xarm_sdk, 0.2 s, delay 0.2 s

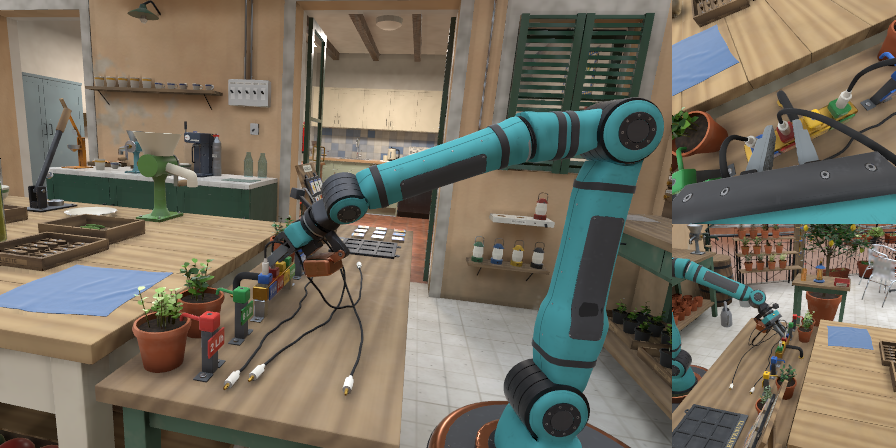R 683 -81 115, 64 -34 -70, -46 -89 1, 25. Camera 581 792 382, -3 -98 -20, -100 2 6
arm.set_servo_cartesian([683.5, -81.0, 115.2, 179.1, -45.9, -26.6])
arm.set_gripper_position(197)

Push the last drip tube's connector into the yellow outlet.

arm.set_servo_cartesian([661.2, -65.7, 144.5, 182.8, -42.7, -31.8])
